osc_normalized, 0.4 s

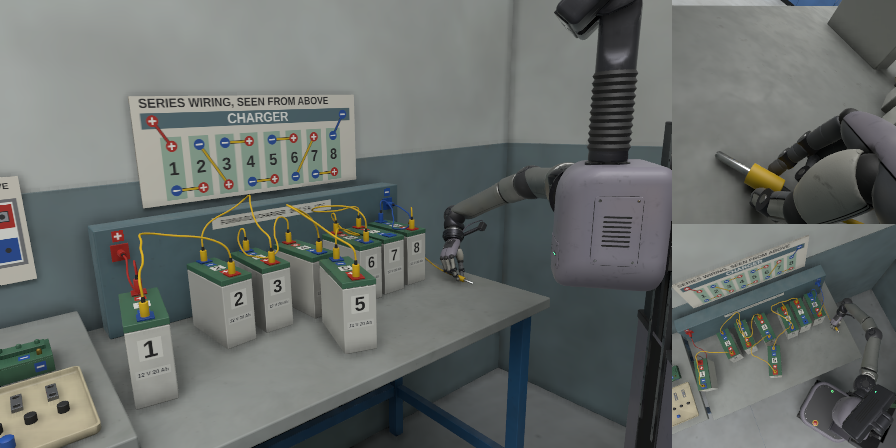R 323 -472 17, -31 14 -94, 42 91 0, 6, tips 13 26 105, 13 52 105, 5 37 63, -9 33 56. Base. Camera 244 927 503, 31 -92 -22, -95 -31 -4

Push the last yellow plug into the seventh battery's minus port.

[-0.011, 0.032, 0.249, -0.025, -0.039, 0.001, 1.00, 0.010, 0.067, -0.026, 0.013, -0.067, -0.029, 0.000, 0.000, -0.019, 0.000, 0.000, -0.014, 0.000, 0.000, 0.000]
